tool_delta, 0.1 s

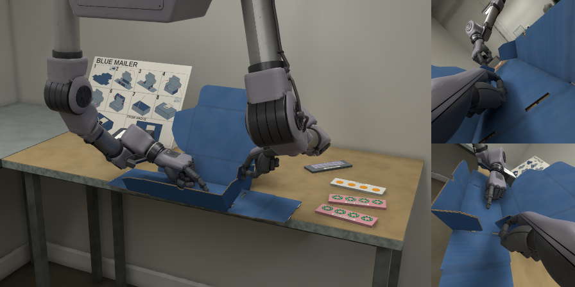R 127 562 1336, -1 100 -2, -56 1 83, 0, tips 33 79 94, 26 109 122, 5 40 64, -11 37 58, -27 36 54. L -68 630 1430, 41 91 -9, -82 41 40, 0, tips 32 -79 92, 26 -110 121, 5 -41 64, -11 -37 59, -27 -36 55. Base. Camera 1415, 0 32 95, 100 -1 0

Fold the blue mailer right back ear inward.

R501530503500500500500t500500500i500502499m500500500r500500500l500500500 L504503506498499500500t500508508i500506502m500500500r500501501l500500500 B500500500
